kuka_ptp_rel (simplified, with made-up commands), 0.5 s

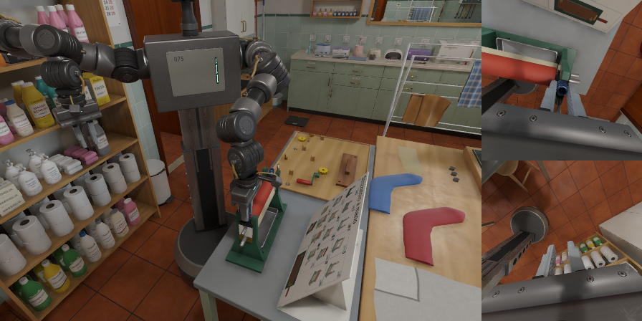R joints 143 62 -128 139 -80 22 -47, 348 -391 1230, 0 0 -100, 48 -88 0, 24. L joints 95 -9 -124 49 -65 25 22, 631 38 1049, 0 0 -100, 77 -64 0, 21. Torso joints 904. Base. Camera 1166 -127 1614, -80 23 -55, 29 96 -3

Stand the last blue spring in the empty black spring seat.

R: PTP_REL {A1 0.01, A2 0.03, A3 -0.01, A4 -0.04, A5 -0.03, A6 0.00, A7 -0.07}
L: PTP_REL {A1 -0.44, A2 -0.34, A3 -0.37, A4 -0.77, A5 0.18, A6 0.14, A7 -0.22}
L: GRIP(34.5)
